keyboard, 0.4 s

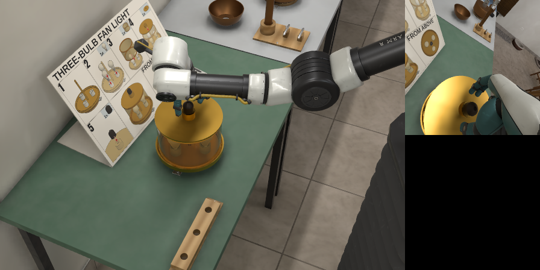R -46 934 934, -10 99 -14, 60 17 78, 60, tips 13 9 124, 24 82 125, 5 86 125, -10 40 61, -22 40 55. Base. Camera 1115, -1 75 66, 100 1 0

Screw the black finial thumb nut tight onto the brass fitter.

> a4 r50 s1 i1 q20 x5 thumb 1 1 0 middle 1 -2 1 ring 0 0 1 little 1 -1 4
